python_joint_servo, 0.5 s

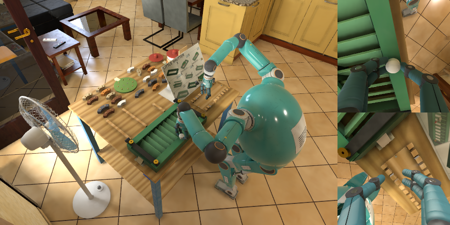R joints 149 36 -91 101 119 -78 126, 395 68 125, 0 0 -100, 82 -57 0, 37, tips 0 -28 146, 12 26 147, -12 26 147. L joints 113 129 -79 134 -72 85 -165, 319 414 82, 0 1 -100, -96 28 1, 23, tips 0 20 145, 12 -19 146, -12 -20 146. Torso joints 338. Base. Camera -121 1034 1122, 44 -51 -74, -75 -66 0
right.servo_j([2.596, 0.635, -1.586, 1.771, 2.072, -1.363, 2.205])
right.gripper.move(0.037)
right.move_thumb(0.000, -0.028, 0.146)
right.move_index(0.012, 0.026, 0.147)
right.move_middle(-0.012, 0.026, 0.147)
left.servo_j([1.979, 2.259, -1.379, 2.344, -1.255, 1.486, -2.886])
left.gripper.move(0.023)
left.move_thumb(0.000, 0.020, 0.145)
left.move_index(0.012, -0.019, 0.146)
left.move_middle(-0.012, -0.020, 0.146)
torso.move(0.338)
base.move(0.000, 0.000, 0.000)

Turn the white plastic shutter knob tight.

right.servo_j([2.591, 0.633, -1.589, 1.772, 2.069, -1.359, 2.205])
right.move_middle(-0.012, 0.026, 0.146)
left.servo_j([2.003, 2.255, -1.406, 2.342, -1.260, 1.492, -2.584])
left.gripper.move(0.028)
left.move_thumb(0.000, 0.024, 0.145)
left.move_index(0.012, -0.023, 0.147)
left.move_middle(-0.012, -0.023, 0.146)
torso.move(0.340)
